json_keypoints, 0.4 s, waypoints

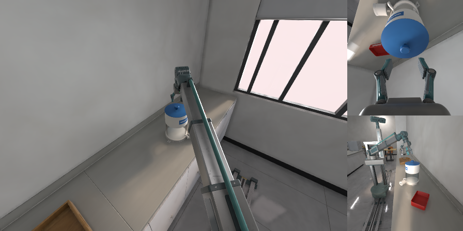R 656 658 380, 27 28 -92, -74 67 -1, 63. Base. Camera 24 222 833, 63 47 -61, 60 -80 0
{"arm": {"points": [623.3, 623.5, 490.4, 686.1, 629.5, 380.2, 625.0, 685.5, 379.6]}, "base": [0.0, 0.0, 0.000]}

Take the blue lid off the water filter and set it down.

{"arm": {"points": [648.9, 651.0, 402.8, 711.7, 657.1, 292.6, 650.6, 713.1, 292.1]}}
